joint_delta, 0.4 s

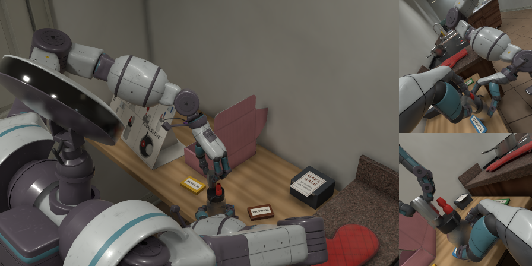R joints 80 15 -124 109 -12 -100 -162, 584 105 69, 73 56 -38, 61 -79 0, 59, tips 21 16 153, 30 96 155, 6 96 154. L joints 116 51 -122 110 120 -39 -50, 591 132 217, 1 1 -100, -4 100 1, 23, tips 22 -37 153, 34 -80 154, 9 -79 154. Torso joints 542. Base. Camera -280 -701 1299, 56 57 -60, 69 -72 -3

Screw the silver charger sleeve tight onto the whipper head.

R499501500500499501502485t506535493i499478496m500489498 L424424596376606210089485t501487497i499507498m500506499 B500500500
